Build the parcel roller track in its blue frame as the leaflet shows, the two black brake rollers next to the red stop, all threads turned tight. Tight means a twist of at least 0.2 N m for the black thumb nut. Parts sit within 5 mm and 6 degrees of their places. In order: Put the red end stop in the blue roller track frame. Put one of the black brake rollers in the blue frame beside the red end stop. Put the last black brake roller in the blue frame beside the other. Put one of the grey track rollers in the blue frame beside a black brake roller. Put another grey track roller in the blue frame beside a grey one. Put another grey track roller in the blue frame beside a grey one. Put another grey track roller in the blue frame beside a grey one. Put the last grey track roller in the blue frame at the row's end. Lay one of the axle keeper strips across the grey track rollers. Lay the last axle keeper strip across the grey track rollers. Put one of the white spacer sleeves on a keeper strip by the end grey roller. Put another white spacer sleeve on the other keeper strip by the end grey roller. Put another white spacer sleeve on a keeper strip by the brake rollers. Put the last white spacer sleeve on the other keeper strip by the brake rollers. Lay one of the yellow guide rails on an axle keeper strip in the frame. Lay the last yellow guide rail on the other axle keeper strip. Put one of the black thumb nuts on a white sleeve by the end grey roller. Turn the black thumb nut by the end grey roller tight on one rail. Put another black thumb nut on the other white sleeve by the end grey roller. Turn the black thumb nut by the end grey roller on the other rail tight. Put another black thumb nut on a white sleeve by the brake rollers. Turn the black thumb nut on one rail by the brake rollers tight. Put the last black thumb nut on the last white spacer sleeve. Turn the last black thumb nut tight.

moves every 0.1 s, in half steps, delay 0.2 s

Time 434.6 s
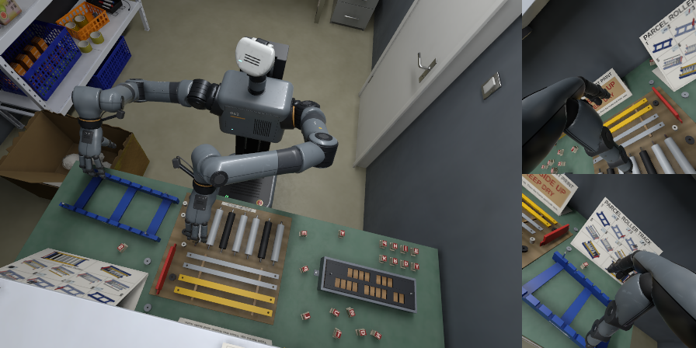C565 R383719361500600499480499402096t517487622i529606624m506607625r482607621e391732451 L470703304500600500520500598096t517513622i529394623m506393625r482393621e562671348

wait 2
Rr501490501
Rr504458495
Rr505437468
Rr504448448
Rr501477454
hold
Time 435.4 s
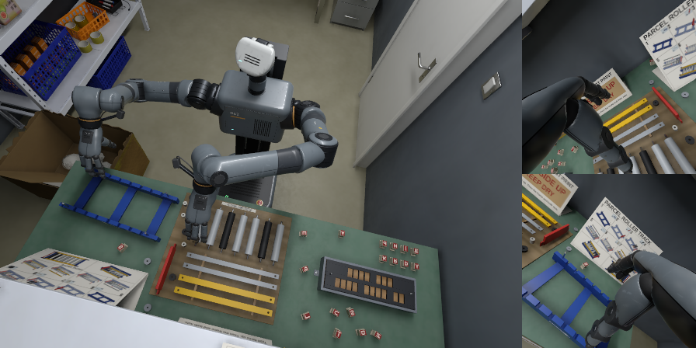C565 R383719361500600499480499402096t517487622i529606624m506607625r486563614e391732451 L470703304500600500520500598096t517513622i529394623m506393625r482393621e562671348

Rr500500493
Rr500500497
R500496500 L500496500
R500488500r500500499e500488500 L500488500e500488500
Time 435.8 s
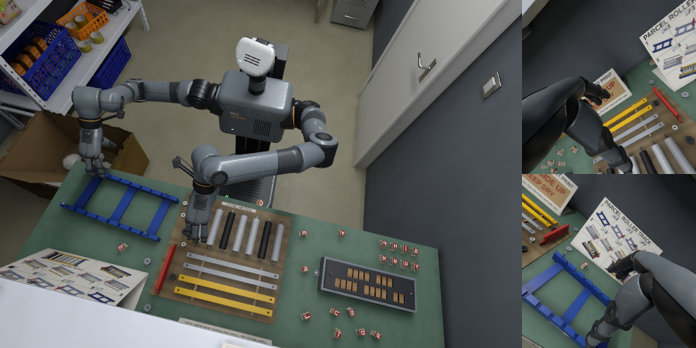C565 R383719361500600499480499402096t517487622i529606624m506607625r487540568e391732451 L470703304500600500520500598096t517513622i529394623m506393625r482393621e562671348

R500476500e500476500 L500476500e500474500
R500464502e500464500 L500464502e500464500
R502454501e500456498 L502454501e500458500
R502444500e497448497 L502444501e499452502
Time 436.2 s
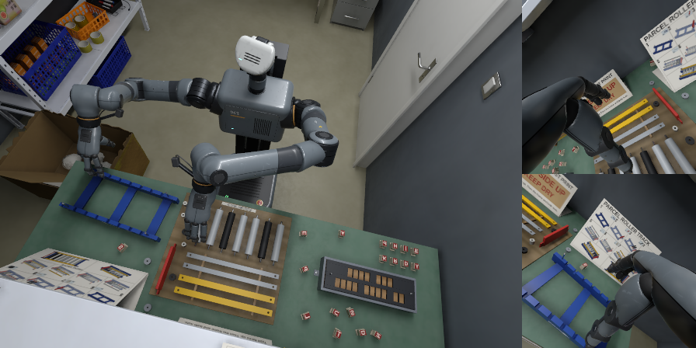C565 R383716361500600499480499402096t517487622i529606624m506607625r487540567e391729451 L470701304500600500520500598096t517513622i529394623m506393625r482393621e561668348

R500450500e500452498 L500450500e499456502
R500456500e500458500 L500458500e498460500
R500462500e500462500 L500464500e500462500
R500464500e500464500 L500464500e502462500
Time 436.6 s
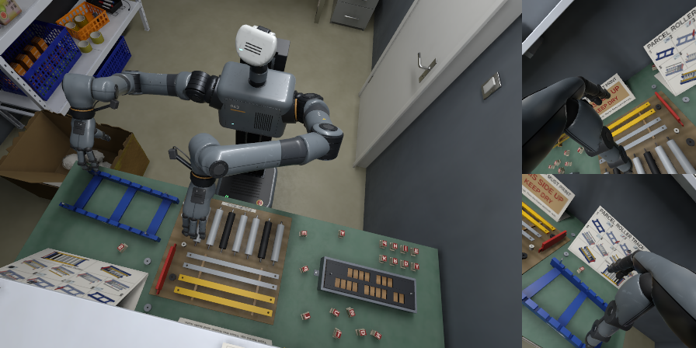C565 R383705361500600499480499402096t517487622i529606624m506607625r487540567e391719451 L470690304500600500520500598096t517513622i529394623m506393625r482393621e561659348

R500462500e500462500 L500460500e500460500
R502458500e500460500 L502458500e500460500
R502460500e500460500 L502460500e500460500
R500462500e500462500 L500462500e500462500
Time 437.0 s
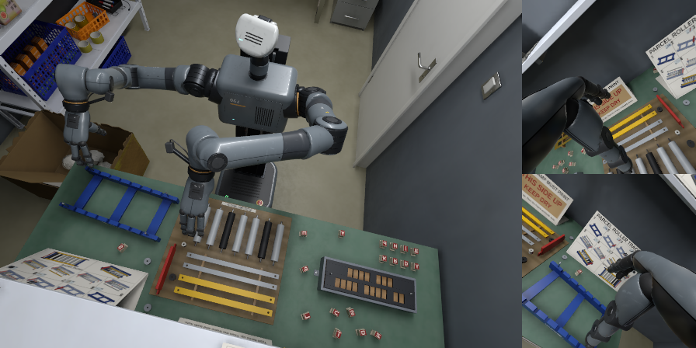C565 R383697361500600499480499402096t517487622i529606624m506607625r487540567e391710451 L470682304500600500520500598096t517513622i529394623m506393625r482393621e561650348

R500464500e500464502 L500464500e500462500
R500464500e500464500 L500464500e500462500
R500460502e500462500 L500460500e500462500
R500460502e500460500 L500460500e500462500
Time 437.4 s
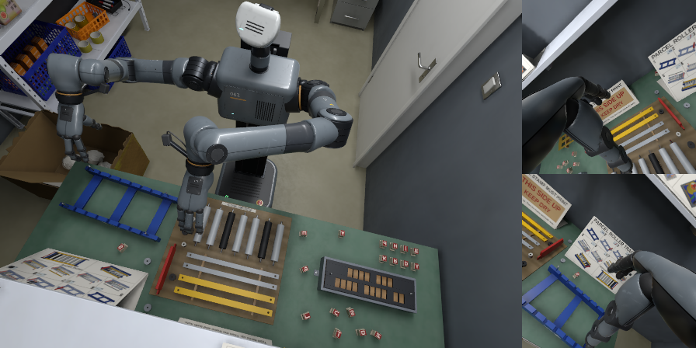C565 R383689361500600499480499402096t517487622i529606624m506607625r487540567e391702451 L470673304500600500520500598096t517513622i529394623m506393625r482393621e561642348

R502462500e500462500 L500462502e500462500
R502464500e500462500 L500464502e502462500
R500468500e502466501 L502468500e501462498
R500478500e503474503 L501478498e503470497
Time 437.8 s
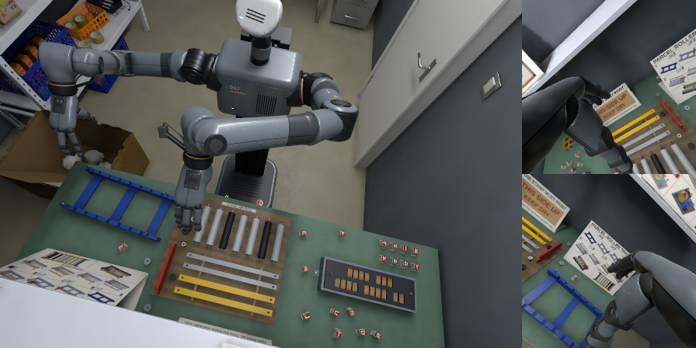C565 R383680361500600499480499402096t517487622i529606624m506607625r487540567e391694451 L470665304500600500520500598096t517513622i529394623m506393625r482393621e561633348

hold
hold
hold
hold
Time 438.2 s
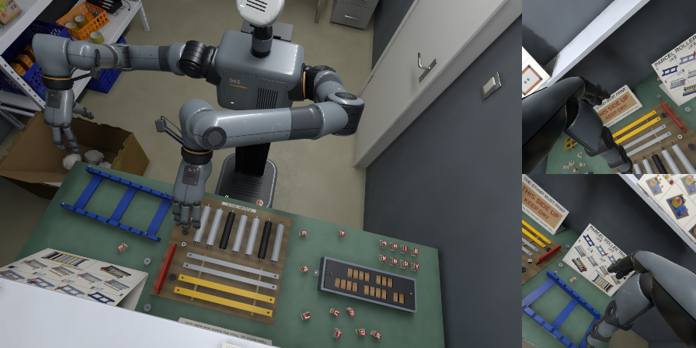C565 R383675361500600499480499402096t517487622i529606624m506607625r487540567e392688451 L470660304500600500520500598096t517513622i529394623m506393625r482393621e562627348

L500498502
B500500501
B501500510
B504500526
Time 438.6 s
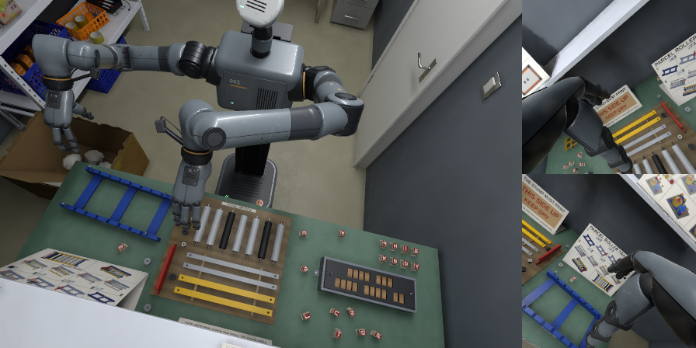C565 R383676361500600499480499402096t517487622i529606624m506607625r487540567e391689451 L470660304500600500520500598096t517513622i529394623m506393625r482393621e562628348

L503500497 B507500544
R506500490 B508500558
B509501565
L507500496 B510501567
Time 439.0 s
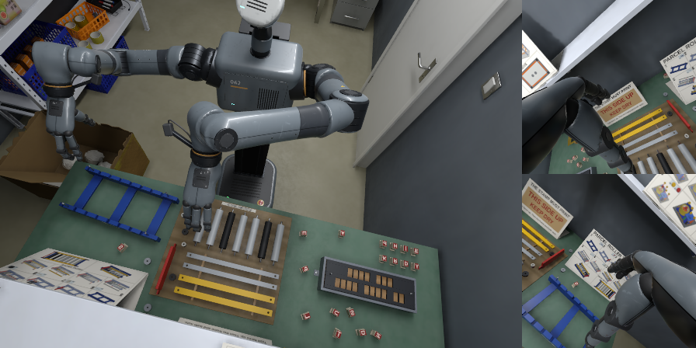C565 R388676352500600499487499401096t517487622i529606624m506607625r487540567e391689441 L478660300501600500514500599096t517513622i529394623m506393625r482393621e567628349

B509501561
B507500549
B505500533
R493498506 L493498506 B503500515
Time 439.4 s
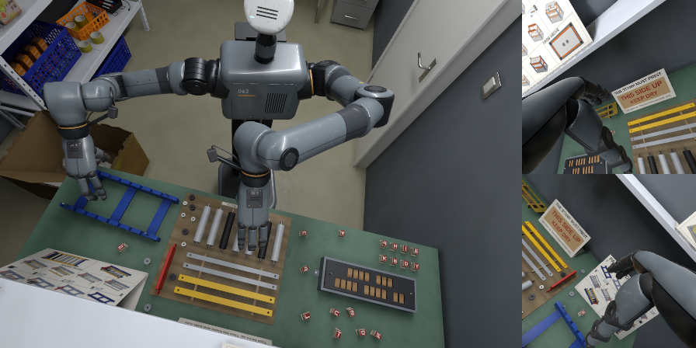C565 R409676322500600499506499400096t517487622i529606623m506607625r487540567e393688413 L508661290500600500494500600096t517513622i529394623m506393625r482393621e584628357

R491500506 L490498502 B501500504
B500500500
R499500502 B500500502
L502500501 B501500505
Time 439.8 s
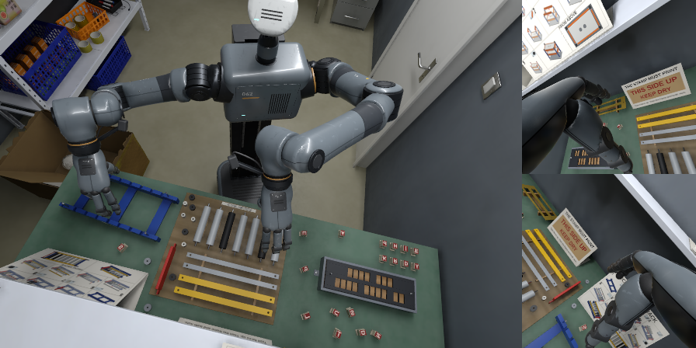C565 R416675315500600499513499401096t517487622i529606623m506607625r487540567e395688403 L516660288500600500488500599096t517513622i529394623m506393625r482393621e589628359

B501500508
B502500511
B502500512
B502500512
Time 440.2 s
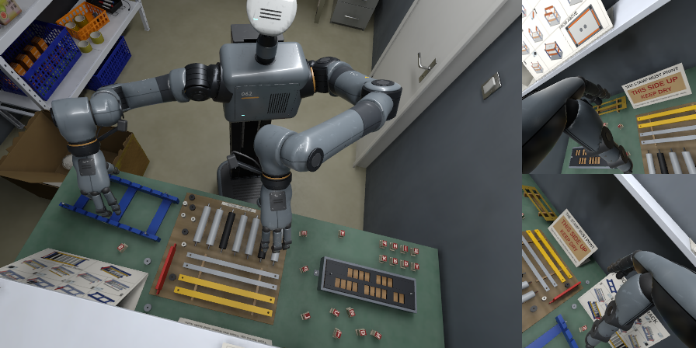C565 R417676314500600499514499401096t517487622i529606623m506607625r487540567e395689402 L517660288500600500487500599096t517513622i529394623m506393625r482393621e589628360

B501500513
B502500514
B502500515
B503500516
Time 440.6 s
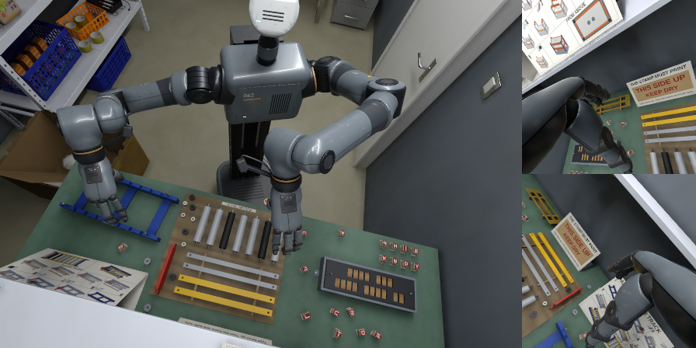C565 R421676309500600499517499401096t517487622i529606623m506607625r487540567e396688397 L523660287500600500483500599096t517513622i529394623m506393625r482393621e592628362

B503500517
B503500518
B502500517
B502500517
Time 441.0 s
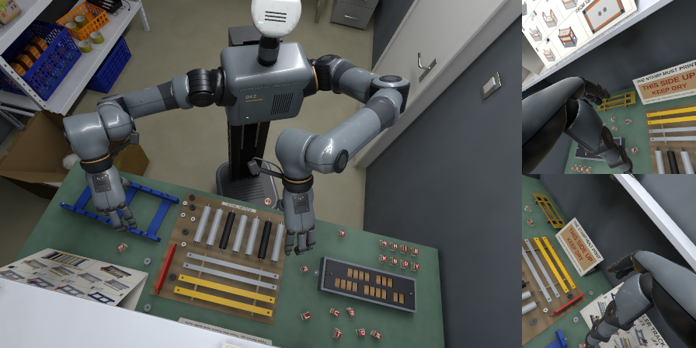C565 R428675304500600499522499402096t517487622i529606623m506607625r487540567e399688390 L530660287500600500479500598096t517513622i529394623m506393625r482393621e596628364

B502500518
B503500518
B503500518
B503500517
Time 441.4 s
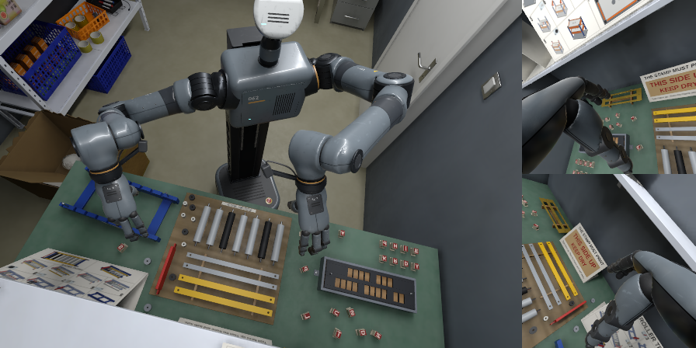C565 R435676298500600499527499404096t517487622i529606623m506607625r487540567e401688383 L538660287500600500474500596096t517513622i529394623m506393625r482393621e600628367

B502500516
B502500515
B502500514
B502500513
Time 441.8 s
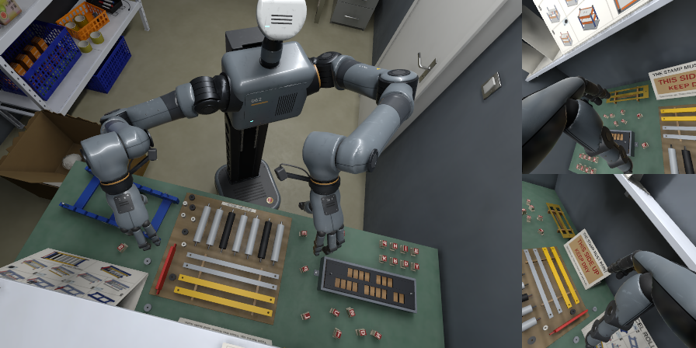C565 R442676293500600499532499405096t517487622i529606623m506607625r487540567e404688376 L546660286500600500469500595096t517513622i529394623m506393625r482393621e603628371

B502500512
B502500511
B502500510
B501500508
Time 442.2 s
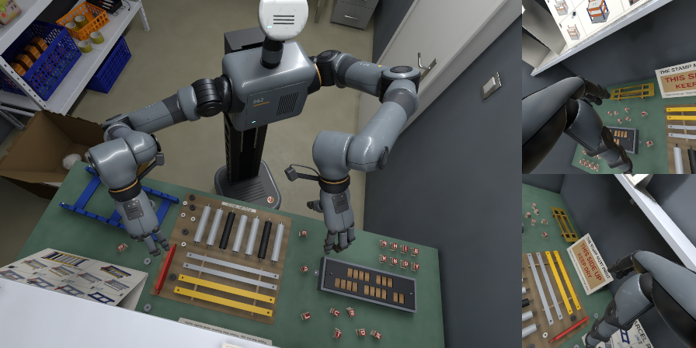C565 R448675289500600499536499407096t517487622i529606623m506607625r487540567e407688370 L552660287500600500465500594096t517513622i529394623m506393625r482393621e606628373

B501500506
B500500504
B500500503
hold
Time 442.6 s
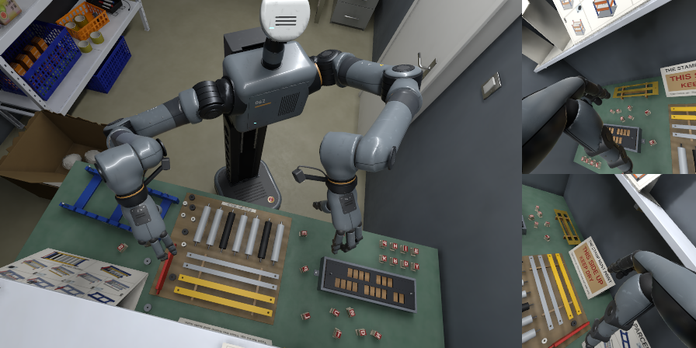C565 R452676287500600499538499407096t517487622i529606623m506607625r487540567e408688367 L556660287500600500463500593096t517513622i529394623m506393625r482393621e607628375

hold
B501500502
B501500504
B501500505
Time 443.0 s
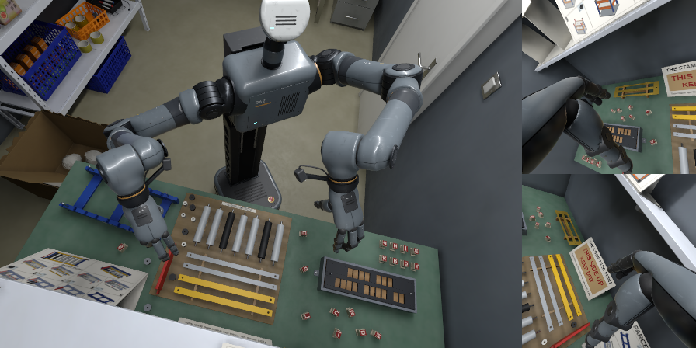C565 R453675287500600499539499408096t517487622i529606623m506607625r487540567e409688366 L557660288500600500462500592096t517513622i529394623m506393625r482393621e608628375

B501500506
B501500508
B501500509
B501500509
